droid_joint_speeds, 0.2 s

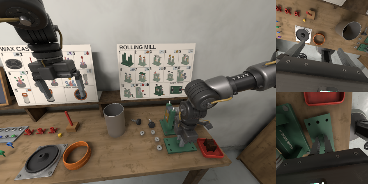R joints 120 34 -124 129 -62 9 -90, 422 -246 26, 0 0 -100, -100 0 0, 16. L joints 148 21 -126 97 -76 51 154, 486 227 293, 0 0 -100, 0 -100 0, 110. Torso joints 598. Base. Camera 140 -9 498, 85 -8 -52, -10 -100 0

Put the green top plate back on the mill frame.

[0.20, 0.02, 0.06, 0.05, -0.05, 0.21, 0.04, 1.00, 0.02, 0.02, 0.01, 0.03, 0.00, -0.01, 0.02, 0.00, 0.000, 0.000, 0.000, 0.00]
